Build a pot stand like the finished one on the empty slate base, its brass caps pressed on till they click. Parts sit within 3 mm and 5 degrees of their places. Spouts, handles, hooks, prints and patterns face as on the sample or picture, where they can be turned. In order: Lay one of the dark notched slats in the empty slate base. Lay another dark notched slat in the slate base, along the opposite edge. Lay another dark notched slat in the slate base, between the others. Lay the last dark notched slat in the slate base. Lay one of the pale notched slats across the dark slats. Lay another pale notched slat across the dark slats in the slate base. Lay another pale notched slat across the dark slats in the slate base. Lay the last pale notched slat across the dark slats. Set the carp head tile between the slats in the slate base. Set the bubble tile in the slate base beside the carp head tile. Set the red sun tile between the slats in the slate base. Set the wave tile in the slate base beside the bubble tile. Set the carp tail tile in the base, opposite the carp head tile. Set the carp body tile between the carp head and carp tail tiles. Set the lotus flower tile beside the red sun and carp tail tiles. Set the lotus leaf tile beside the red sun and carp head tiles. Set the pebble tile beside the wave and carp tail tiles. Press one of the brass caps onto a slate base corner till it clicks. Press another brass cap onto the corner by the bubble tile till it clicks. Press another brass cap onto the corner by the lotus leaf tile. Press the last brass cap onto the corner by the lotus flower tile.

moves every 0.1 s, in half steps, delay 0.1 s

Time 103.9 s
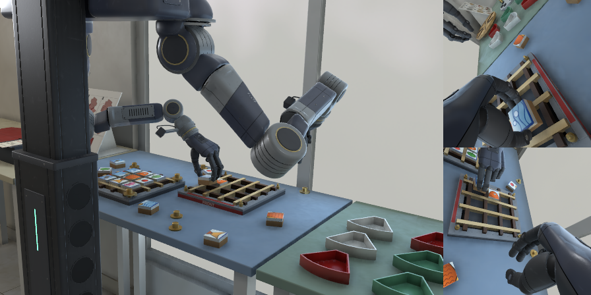C514 R554584565500600500458500591018t515530624i524564626m507564625r490540566l478539560e531559481 L490610601517598509419509557040t515482625i523427625m506427625r490457556l478458551e386572607

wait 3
L497500499
hold
L496500500
Li501504500
hold
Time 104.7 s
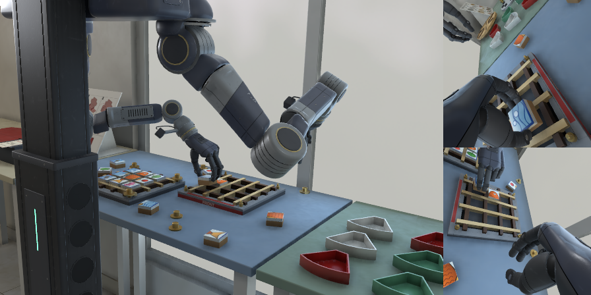C514 R554584565500600500458500591018t515530624i524564626m507564625r490540566l478539560e531559481 L490610601517598509419509557040t515482625i522427625m506427625r490457556l478458551e386573607

hold
L499502498499504503500
L500506500496508506500
L501508502496506506500
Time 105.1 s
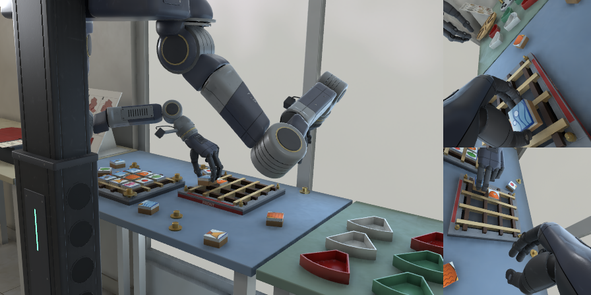C514 R554584565500600500458500591018t515530624i524564626m507564625r490540566l478539560e531559481 L490610601516598508419509558041t515482625i524426626m506427625r490457556l478458551e386572607

L499508503497504503500
L497508503
L496506506
L497506503507500502500
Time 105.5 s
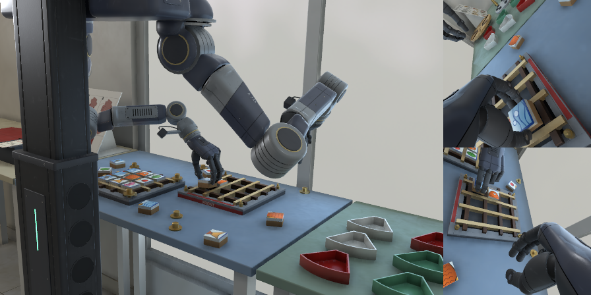C514 R554584565500600500458500591018t515530624i524564626m507564625r490540566l478539560e531559481 L490613602513599505421508561041t515482625i524426626m506427625r490457556l478458551e388571609

L499506496514500503500
L499508492516500502500
L499510492516500502500
L499510492513500501500
